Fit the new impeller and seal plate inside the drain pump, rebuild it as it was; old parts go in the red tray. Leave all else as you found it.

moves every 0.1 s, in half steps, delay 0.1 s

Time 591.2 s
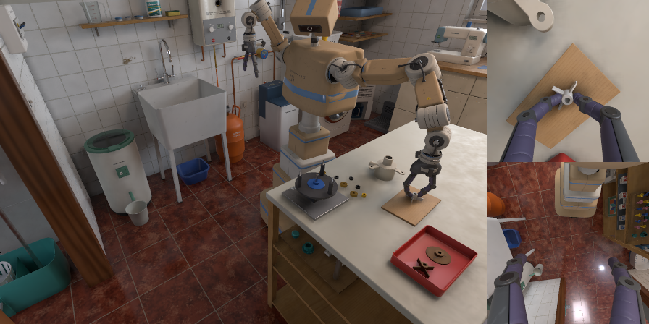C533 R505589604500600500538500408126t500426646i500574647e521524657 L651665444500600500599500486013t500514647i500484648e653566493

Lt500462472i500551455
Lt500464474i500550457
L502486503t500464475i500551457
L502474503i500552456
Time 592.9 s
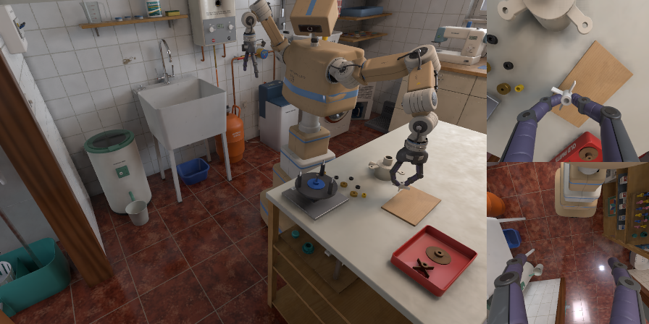C533 R505589604500600500538500408126t500426646i500574647e521524657 L636653445500600500597500477009t500511645i500485646e651560494

L389460511500526500500e452488476
L387460512501528502500e438476477
L387460512501528502500e431470480
L385458513501528502500e423470483
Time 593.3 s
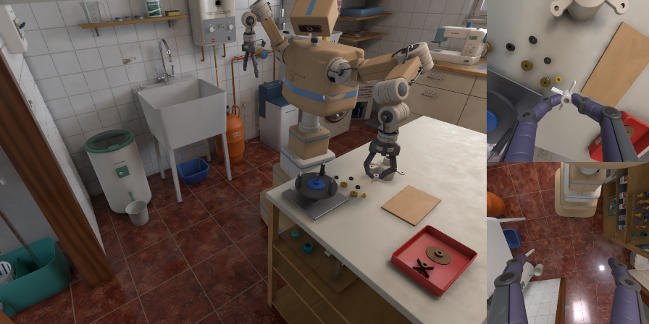C533 R505589604500600500538500408126t500426646i500574647e521524657 L609644447501600500590499456009t500511645i500485646e642556489

L387460512499528503500e420472486
L384462512499528503500
L386466511499526503500t500465477i500552456
L383470510501524502500
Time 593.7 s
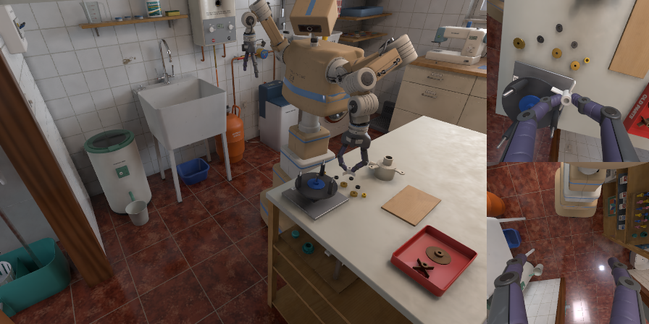C533 R505589604500600500538500408126t500426646i500574647e521524657 L585636449501600499579499439009t500511645i500485646e625549487

L393482511501520502500
L408494511499518503500
L439510508499512503500
L470520505499506503500
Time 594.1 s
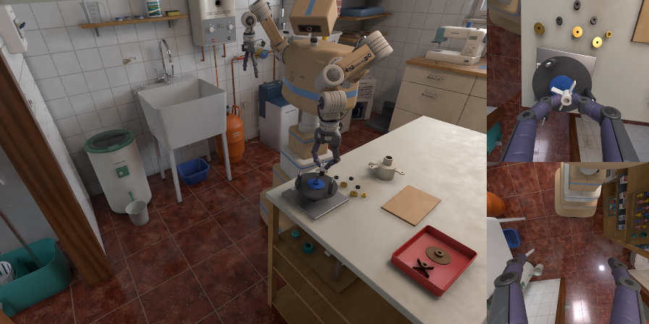C533 R505589604500600500538500408126t500426646i500574647e521524657 L563635451501600500570499428009t500511645i500486646e604546488

L491514501
hold
L502496503
hold
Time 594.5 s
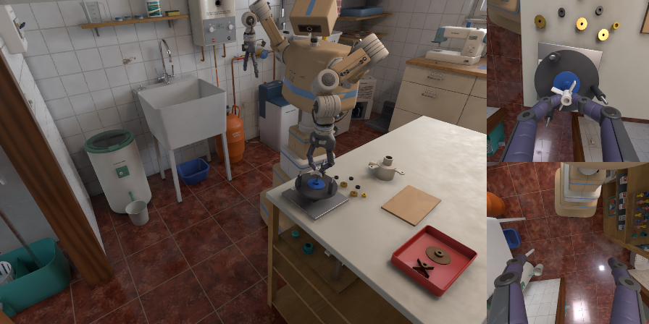C533 R505589604500600500538500408126t500426646i500574647e521524657 L561638451500600500569500427009t500511645i500486646e601548487

hold
L501498502
L502502503
L502502503
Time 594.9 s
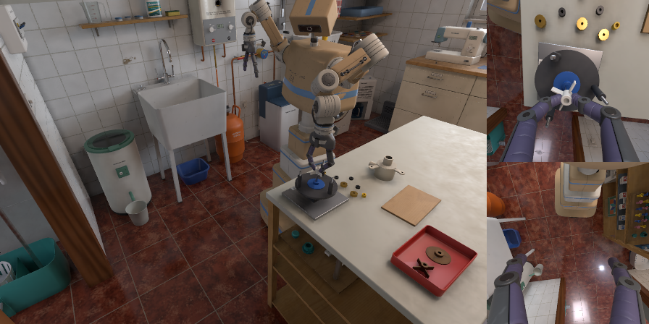C533 R505589604500600500538500408126t500426646i500574647e521524657 L561638451500600500569500427009t500511645i500486646e601548487

L502502503
L500502504
L500504504
L502504503
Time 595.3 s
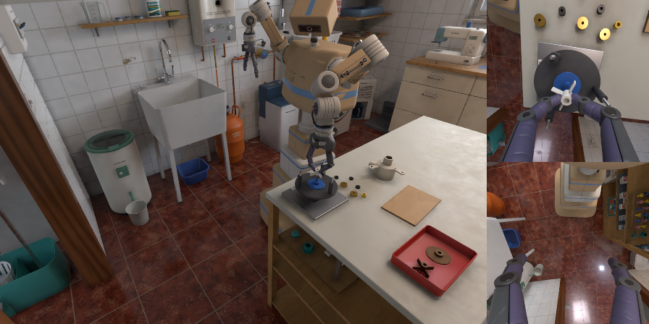C533 R505589604500600500538500408126t500426646i500574647e521524657 L561639451500600500569500427009t500511645i500486646e601549487

L502504503
L502508503
L501512502
L503514501
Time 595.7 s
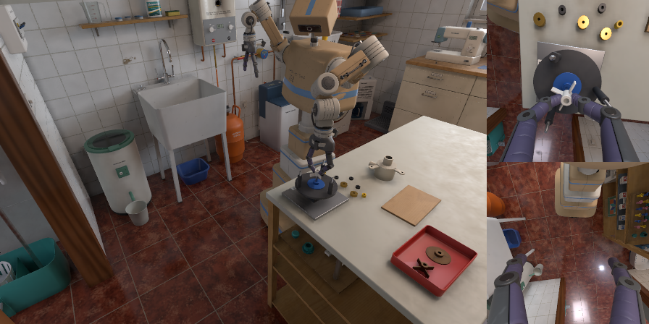C533 R505589604500600500538500408126t500426646i500574647e521524657 L561641451500600500569500427009t500511645i500486646e601549486

L503514501
L504512502
hold
Lt500466478i500552455
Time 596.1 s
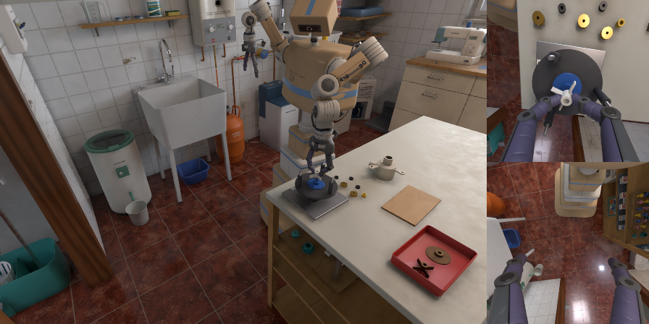C533 R505589604500600500538500408126t500426646i500574647e521524657 L561642451500600500569500427009t500511645i500485646e601550486

hold
L502508503
L502514503
L502520503
